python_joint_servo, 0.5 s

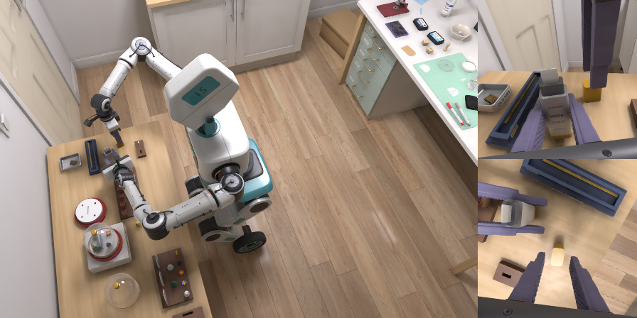R joints 126 50 -124 105 -69 80 31, 447 -266 66, 0 0 -100, 26 -97 0, 42. L joints 90 13 -109 91 62 -7 -150, 502 -205 42, 25 -87 -42, -96 -28 0, 33. Torso joints 207. Base. Camera 251 839 1537, -18 -48 -86, -94 33 1
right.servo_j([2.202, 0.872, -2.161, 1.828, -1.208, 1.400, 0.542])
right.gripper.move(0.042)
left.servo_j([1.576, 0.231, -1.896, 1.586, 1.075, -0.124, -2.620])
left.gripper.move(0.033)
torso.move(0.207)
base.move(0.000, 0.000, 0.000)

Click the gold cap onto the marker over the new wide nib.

right.servo_j([2.137, 0.876, -2.182, 1.848, -1.265, 1.332, 0.562])
right.gripper.move(0.038)
left.servo_j([1.576, 0.231, -1.896, 1.587, 1.074, -0.124, -2.620])
left.gripper.move(0.023)
